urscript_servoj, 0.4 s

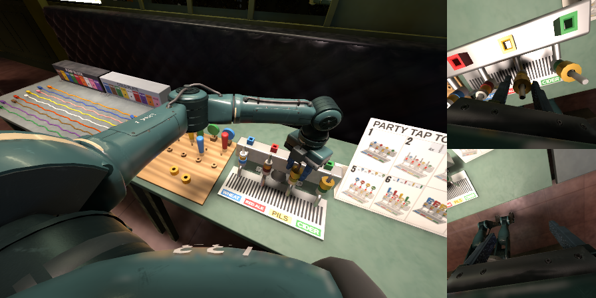R joints 9 111 12 121 -61 97 -147, 309 -368 384, 0 0 -100, 0 -100 0, 110. L joints 78 14 -85 76 78 -89 37, 508 30 148, 0 0 -100, -42 -91 0, 42. Torso joints 436. Base. Head 32 45. Camera 99 43 587, 60 37 -71, 52 -85 0
servoj([0.1522, 1.9359, 0.2178, 2.1126, -1.0654, 1.6867, -2.5580]) # right
rq_move(0) # right
servoj([1.3555, 0.2456, -1.4910, 1.3299, 1.3587, -1.5472, 0.6439]) # left
rq_move(157) # left
set_torso([0.436])
set_base([0.000, 0.000, 0.0000])
set_head([0.5512, 0.7860])

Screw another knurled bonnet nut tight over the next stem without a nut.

servoj([0.1521, 1.9364, 0.2185, 2.1119, -1.0644, 1.6871, -2.5584]) # right
servoj([1.3287, 0.2395, -1.4501, 1.3241, 1.3258, -1.5753, 1.5398]) # left
set_head([0.5499, 0.7860])
